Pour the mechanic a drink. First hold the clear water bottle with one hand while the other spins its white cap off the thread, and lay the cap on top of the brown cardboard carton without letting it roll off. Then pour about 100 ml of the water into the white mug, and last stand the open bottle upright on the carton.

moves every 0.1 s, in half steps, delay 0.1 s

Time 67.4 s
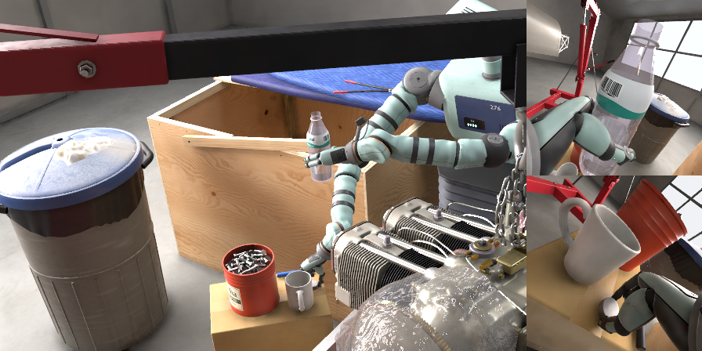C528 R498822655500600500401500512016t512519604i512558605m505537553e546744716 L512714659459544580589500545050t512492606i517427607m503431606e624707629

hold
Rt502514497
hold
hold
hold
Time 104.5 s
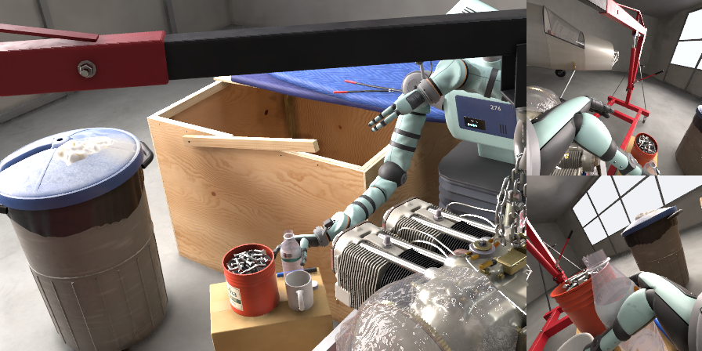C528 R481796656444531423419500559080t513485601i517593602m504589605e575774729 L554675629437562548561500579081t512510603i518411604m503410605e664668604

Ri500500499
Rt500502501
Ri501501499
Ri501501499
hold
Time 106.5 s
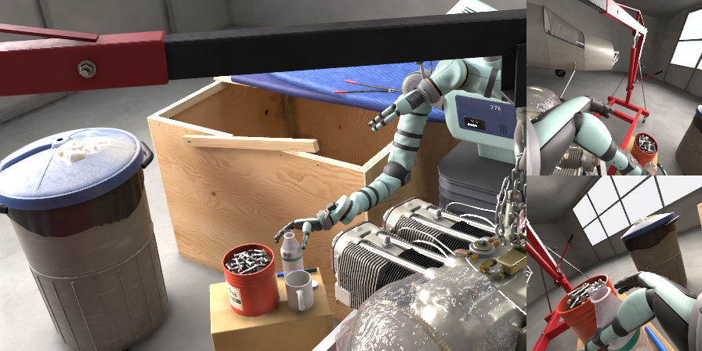C528 R485781662444531423419500559080t513491604i518588604m504589605e580777735 L554675629437562548561500579081t512510603i518411604m503410605e664668604

R509408512500500500500e483494506
R508406514503502499500e469490508
R506402517508500495500e467488497
R506400519512500491500e471484479
R507394522517500489500e470478459
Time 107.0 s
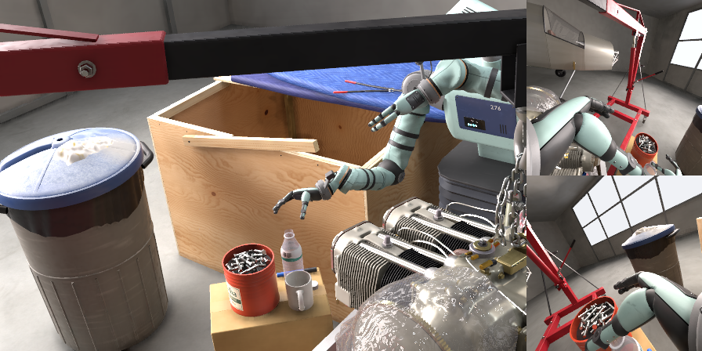C528 R487758666445536425419500559080t513491604i518588605m504589605e575775736 L554675629438562548561500579081t512510603i518411604m503410605e664668604

R507394526520500486500e466470443
R506402524521500484500e466462436
R505416521518500485500e468458437
R503438514512502490500
R503460510508502495500
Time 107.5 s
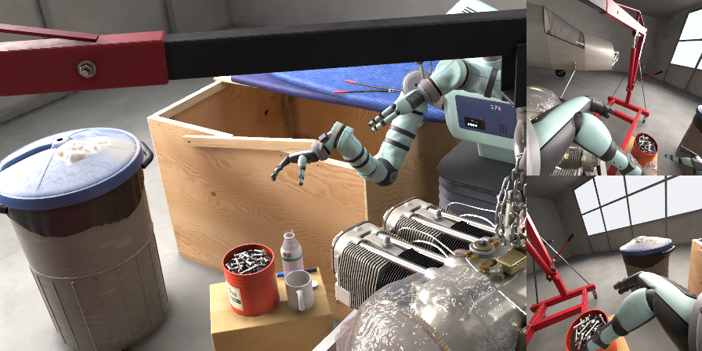C528 R488733673451555433419501559080t513491604i518588605m504589605e566766720 L554675629437562548561500579081t512510603i518411604m503410605e664668604

R502478505
hold
hold
hold
hold
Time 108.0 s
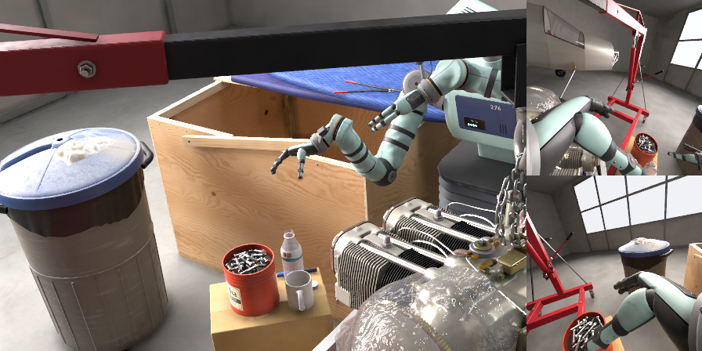C528 R489731673451557434419500559080t513491604i518588605m504589605e565764718 L554675629437562548561500579081t512510603i518411604m503410605e664668604

hold
R500498500
hold
hold
hold
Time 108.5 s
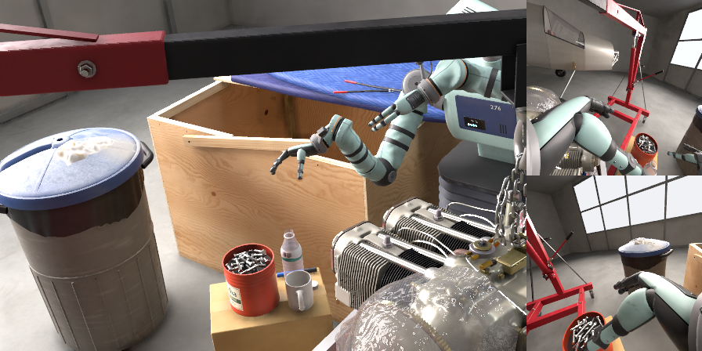C528 R488731673451557434420500559080t513491604i518588605m504589605e565764718 L554675629437562548561500579081t512510603i518411604m503410605e664668604

hold
hold
hold
hold
hold
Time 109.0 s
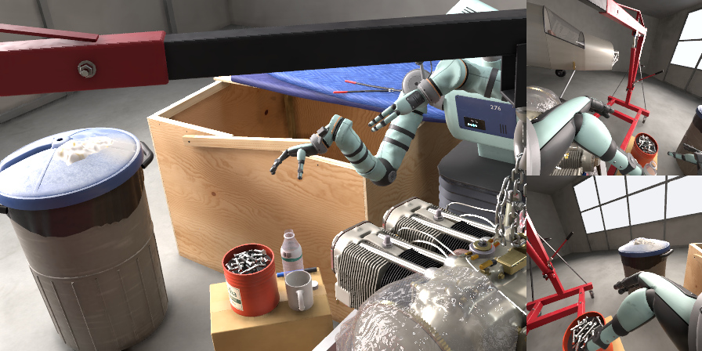C528 R488731673451557434420500559080t513491604i518588605m504589605e565764718 L554675629437562548561500579081t512510603i518411604m503410605e664668604

hold
hold
hold
hold
hold
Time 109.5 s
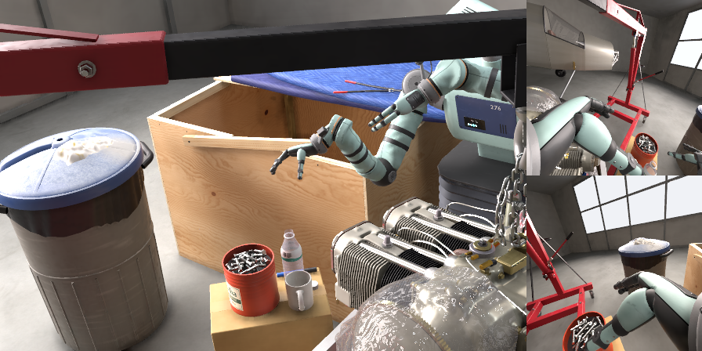C528 R488731673451557434420500559080t513491604i518588605m504589605e565764718 L554675629437562548561500579081t512510603i518411604m503410605e664668604

hold
hold
hold
hold
hold
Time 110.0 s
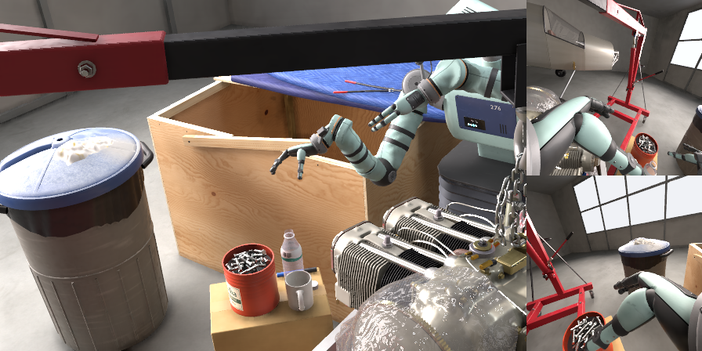C528 R488731673451557434420500559080t513491604i518588605m504589605e565764718 L554675629437562548561500579081t512510603i518411604m503410605e664668604

done
